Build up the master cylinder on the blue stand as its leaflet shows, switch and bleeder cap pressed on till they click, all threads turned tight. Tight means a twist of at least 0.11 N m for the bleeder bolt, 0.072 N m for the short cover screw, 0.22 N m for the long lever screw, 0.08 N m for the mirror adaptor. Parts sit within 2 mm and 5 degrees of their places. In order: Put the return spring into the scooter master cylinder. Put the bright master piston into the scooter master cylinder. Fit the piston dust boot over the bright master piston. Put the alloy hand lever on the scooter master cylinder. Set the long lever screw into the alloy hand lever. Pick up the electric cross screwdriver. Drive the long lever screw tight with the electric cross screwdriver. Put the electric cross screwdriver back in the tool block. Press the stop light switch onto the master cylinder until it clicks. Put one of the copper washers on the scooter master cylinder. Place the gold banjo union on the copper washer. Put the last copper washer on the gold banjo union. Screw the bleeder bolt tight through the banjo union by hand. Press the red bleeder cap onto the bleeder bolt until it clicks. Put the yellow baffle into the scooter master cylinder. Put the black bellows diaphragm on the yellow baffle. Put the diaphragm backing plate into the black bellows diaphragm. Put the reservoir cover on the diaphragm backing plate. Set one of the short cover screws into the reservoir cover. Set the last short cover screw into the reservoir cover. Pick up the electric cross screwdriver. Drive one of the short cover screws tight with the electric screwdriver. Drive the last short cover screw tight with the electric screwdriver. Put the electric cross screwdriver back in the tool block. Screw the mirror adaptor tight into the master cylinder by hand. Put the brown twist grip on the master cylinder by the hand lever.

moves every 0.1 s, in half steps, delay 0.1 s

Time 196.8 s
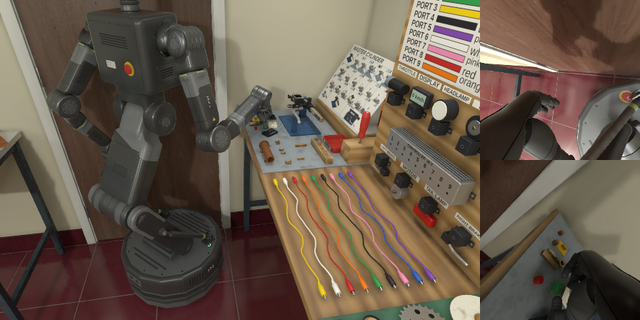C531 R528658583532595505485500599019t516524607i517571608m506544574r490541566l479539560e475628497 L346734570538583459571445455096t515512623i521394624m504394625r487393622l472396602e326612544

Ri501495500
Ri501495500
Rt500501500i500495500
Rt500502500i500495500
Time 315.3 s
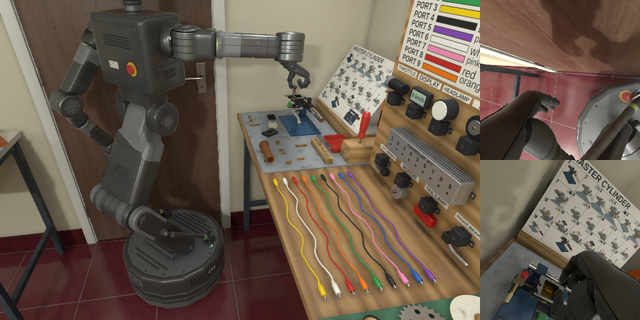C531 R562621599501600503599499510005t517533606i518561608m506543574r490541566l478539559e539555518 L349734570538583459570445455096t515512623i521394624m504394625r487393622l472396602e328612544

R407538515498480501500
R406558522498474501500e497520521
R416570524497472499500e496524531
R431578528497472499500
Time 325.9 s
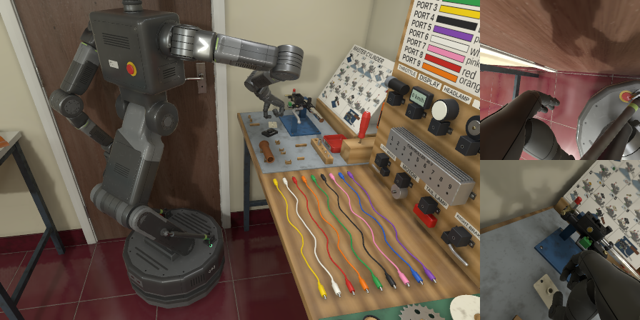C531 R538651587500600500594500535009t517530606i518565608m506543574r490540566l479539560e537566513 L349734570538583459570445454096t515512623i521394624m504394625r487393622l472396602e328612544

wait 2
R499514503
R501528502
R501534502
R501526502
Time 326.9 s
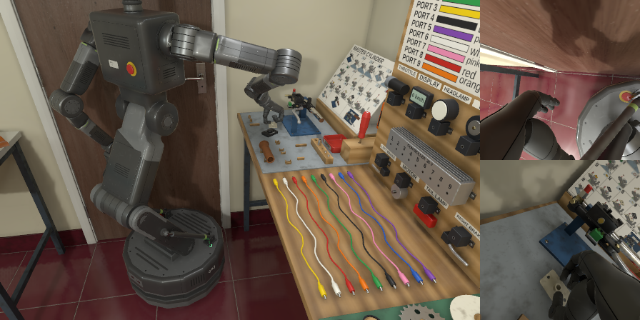C531 R538658587500600500594500535009t517530606i518565608m506543574r490540566l479539560e537570514 L349734570538583459570445454096t515512623i521394624m504394625r487393622l472396602e328612544

hold
Rt500503500i500497500
Rt500505500i500495500
hold
Ri501495500
Ri501495500
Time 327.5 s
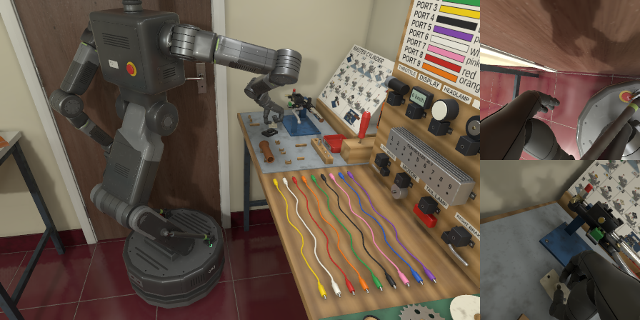C531 R538658587500600500594500535003t518534606i518560608m506543574r490540566l479539560e537570514 L349734570538583459570445455096t515512623i521394624m504394625r487393622l472396602e328612544

Rt500501500i501495500
Rt500499499i500499499
Rt500502498i500498498m500500498r500500498l500501498
Rt501505497i501496497m500500497r500500497l500500497
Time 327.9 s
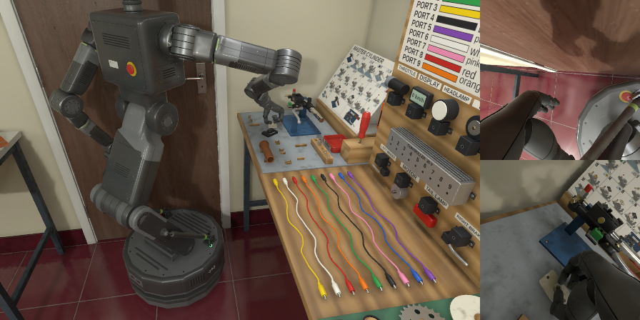C531 R538658587500600500594500535002t517533607i519557608m506543574r490540566l479539560e537570514 L349734570538583459570445455096t515512623i521394624m504394625r487393622l472396602e328612544

Rm500500497
Rt501506497i501494497m500500497r500500497l501500497
Rm500500497r500500497
Ri501493497m500500497l501501498
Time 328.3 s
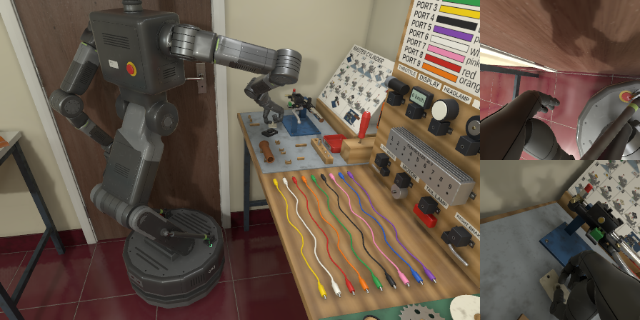C531 R538658587500600500594500535002t518534606i519558608m507543570r491540562l479539556e537570514 L349734570538583459570445455096t515512623i521394624m504394625r487393622l472396602e328612544

Rt500506497m500500497r500500497l500500498
hold
Rm500500497r499500497l500500498
R499494503
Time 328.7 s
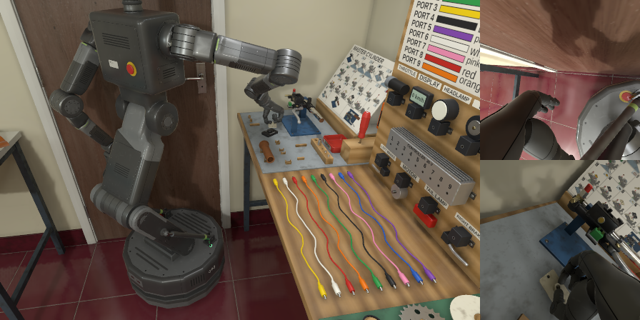C531 R538658587500600500594500535002t518534606i519558608m507543567r491540559l479539553e537570514 L349734570538583459570445455096t515512623i521394624m504394625r487393622l472396602e328612544

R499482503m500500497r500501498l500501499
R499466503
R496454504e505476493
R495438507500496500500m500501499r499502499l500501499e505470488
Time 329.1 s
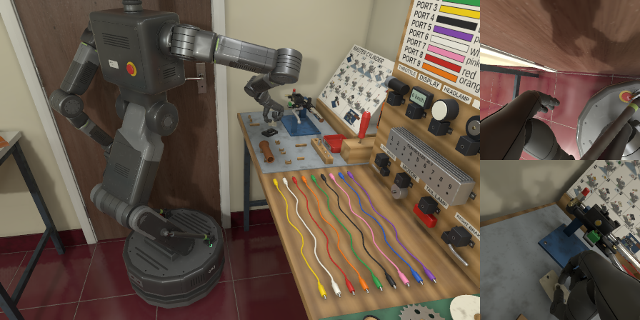C531 R537654587500600500594500535002t518534606i519558608m507543564r491541557l479540552e537567513 L349734570538583459570445455096t515512623i521394624m504394625r487393622l472396602e328612544

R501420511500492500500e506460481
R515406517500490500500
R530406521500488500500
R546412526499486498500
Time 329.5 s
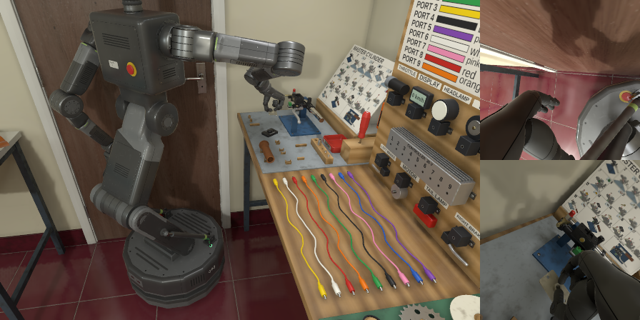C531 R538638589501600500592499539002t518534606i519558609m507544563r490542556l478541551e538560509 L349734570538583459570445454096t515512623i521394624m504394625r487393622l472396602e328612544

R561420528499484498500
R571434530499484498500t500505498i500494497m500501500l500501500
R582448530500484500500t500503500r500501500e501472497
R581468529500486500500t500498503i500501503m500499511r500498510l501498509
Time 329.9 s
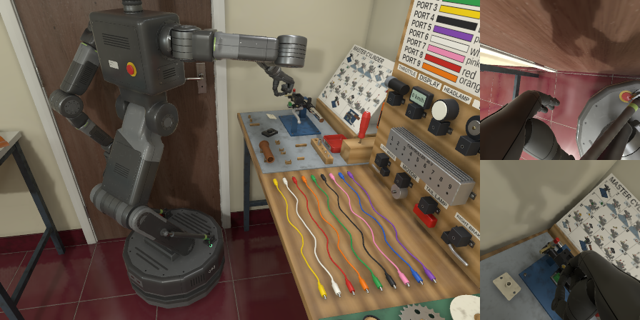C531 R551624594502600500587499549000t518539604i519551605m507545563r490542556l478542551e538554507 L349734570538583459570445455096t515512623i521394624m504394625r487393622l472396602e328612544

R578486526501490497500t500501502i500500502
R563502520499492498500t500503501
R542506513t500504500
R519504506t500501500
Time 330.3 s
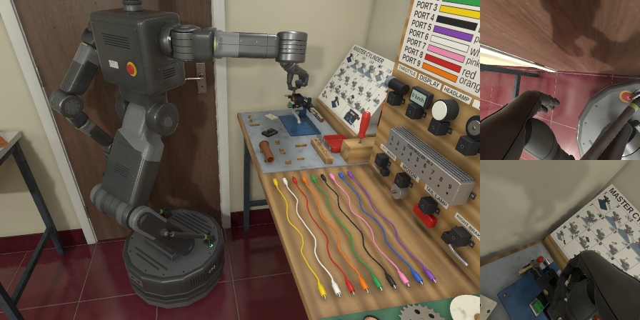C531 R565622599502600500584499555000t518540606i519552608m507543574r490540566l479539560e539553509 L349734570538583459570445455096t515512623i521394624m504394625r487393622l472396602e328612544

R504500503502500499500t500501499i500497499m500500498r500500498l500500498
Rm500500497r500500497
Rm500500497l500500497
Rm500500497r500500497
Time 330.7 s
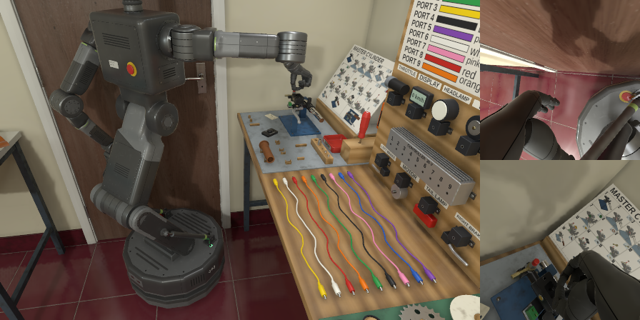C531 R566622599502600501583498555000t517540606i519551608m507544571r490540564l479539558e539553509 L349734570538583459570445454096t515512623i521394624m504394625r487393622l472396602e328612544

R493500504
R470502506t500499499i500502499m499500500r500501500
R442508509t500493500i499509500m500500502r500500502l500500502
R419522516498498501500t500490500i498513500m500500505r500499503l501499502
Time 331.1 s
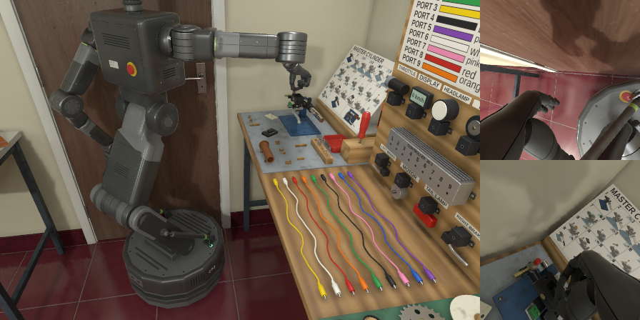C531 R563622599502600501584498555000t517539606i519552607m506544570r490541562l478539557e539554509 L349734570538583459570445455096t515512623i521394624m504394625r487393622l472396602e328612544

R409538523m500499503r500499503l500500502
R410558529499498503500m500500502r500500502
R419570531m500500501l500500501e498532550
R436578532499498503500e496536554
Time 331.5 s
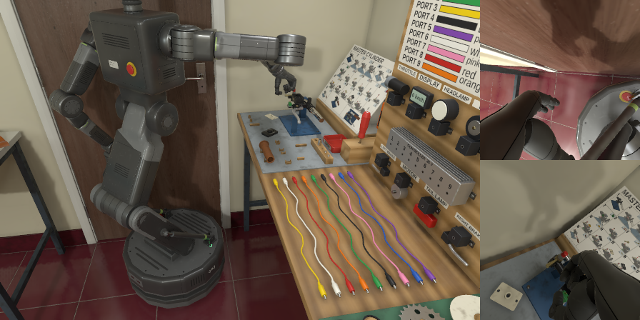C531 R548629602502600500583498556009t517530606i518564608m506543573r490540565l478539559e539557514 L349734570538583459570445455096t515512623i521394624m504394625r487393622l472396602e328612544

R453578532e493538553
R474574529e491538545
R490560525500498500500e491530536
R502544517e494520523
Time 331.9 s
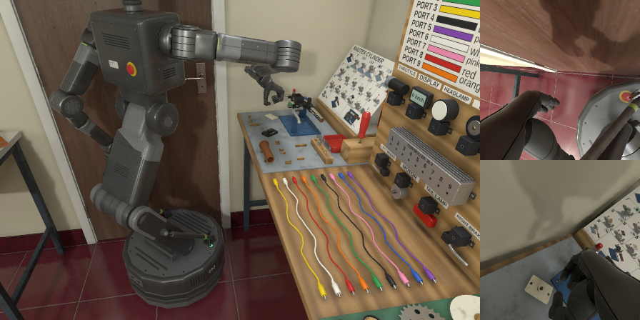C531 R537644608500600500583500556010t517529606i517565608m507543574r490540566l478539560e537564524 L349734571538583459570445455096t515512623i521394624m504394625r487393622l472396602e328612544

R506530513
R507516505
hold
hold
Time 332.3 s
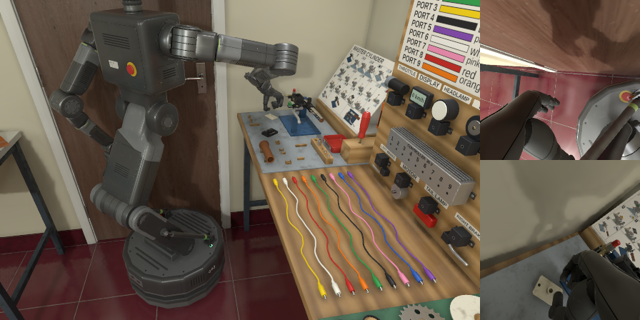C531 R538651610501600500582500557010t517529606i517565608m507543574r490540566l478539560e536568527 L349734570538583459570445455096t515512623i521394624m504394625r487393622l472396602e328612544

hold
R499516503
R499530503
R499536503
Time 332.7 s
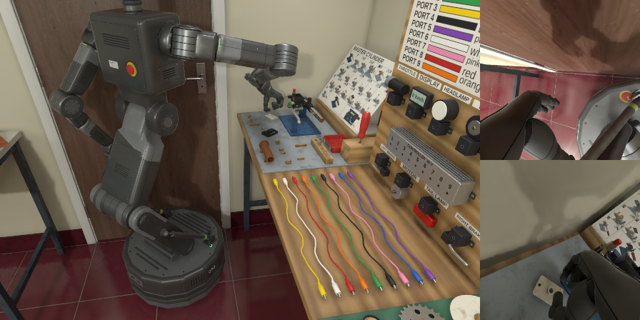C531 R538654610500600500582500557010t517529606i517565608m507543574r490540566l478539560e536569528 L349734570538583459570445455096t515512623i521394624m504394625r487393622l472396602e328612544

R501526502500502500500
R501520502
R501516502
R501510502
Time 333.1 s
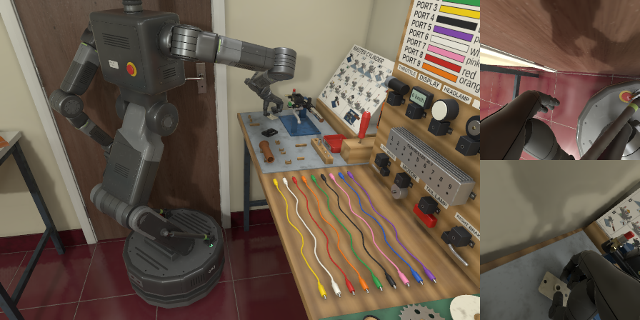C531 R538658610500600500583500556010t517529606i517565608m507543574r490540566l478539560e535572529 L349734570538583459570445454096t515512623i521394624m504394625r487393622l472396602e328612544

hold
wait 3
Rt500502500i500497500
Rt500505500i501495500
Ri501495500
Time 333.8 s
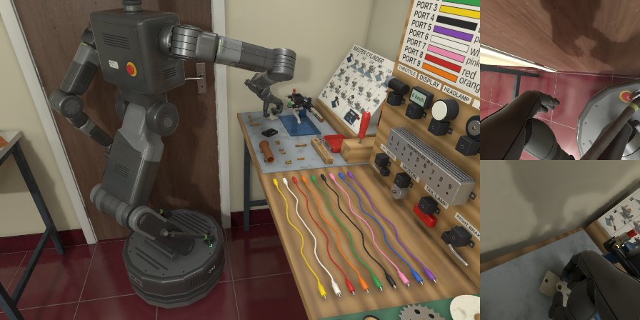C531 R538659610500600500583500556008t517530606i518563608m507543574r490540566l478539560e535572529 L349734570538583459570445455096t515512623i521394624m504394625r487393622l472396602e328612544

Ri501495500
Ri500495500
Rt500498500i500499500
Rt500500499i500498498m500500499
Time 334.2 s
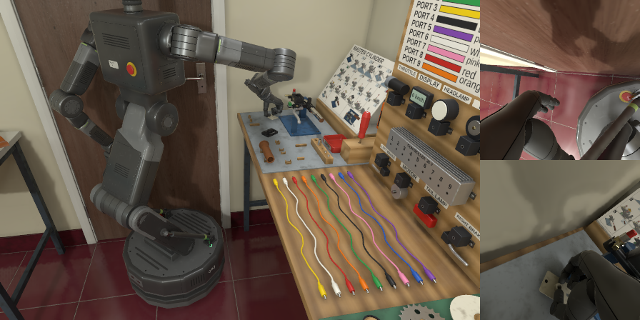C531 R538659610501600500583500556003t517533606i518558608m507543574r490540566l478539560e535572529 L349734570538583459570445455096t515512623i521394624m504394625r487393622l472396602e328612544

Rt501502498i501497497m500500497r500501498l501501498
Rt501504498i501496498r500500497
Ri501495499m500500497r500500497l501500497
Rt500504498i501495498m500500497r500500497l500500498
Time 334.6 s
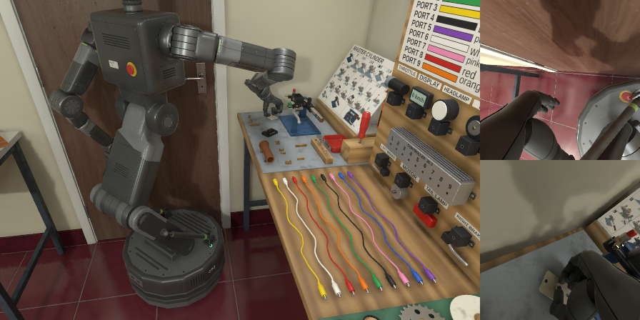C531 R538659610501600500583500556002t518533606i519558608m507543571r490540563l479540557e535572529 L349734570538583459570445454096t515512623i521394624m504394625r487393622l472396602e328612544

Rt500505498i501494498m500500497r500500497l500500498
Ri501494497m500500497r500500497l500500498
hold
R501502502m500500497r500501497l501501498
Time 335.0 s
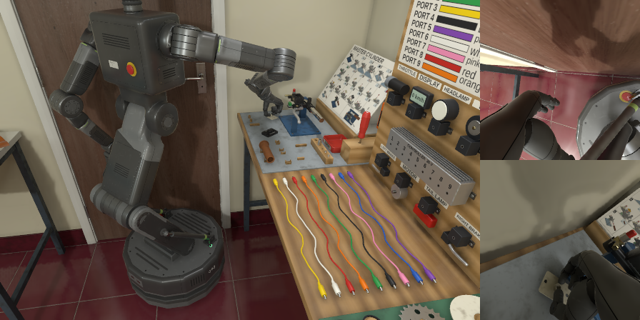C531 R538658610501600500583500556002t518533606i519558608m507543567r490540560l479540555e535572529 L349734570538583459570445455096t515512623i521394624m504394625r487393622l472396602e328612544

hold
R501494502m500500497r500501498l500501498
R501482502
R500468500t500506497m500501498r500501498l500501498
R496456496500502500500e508474489
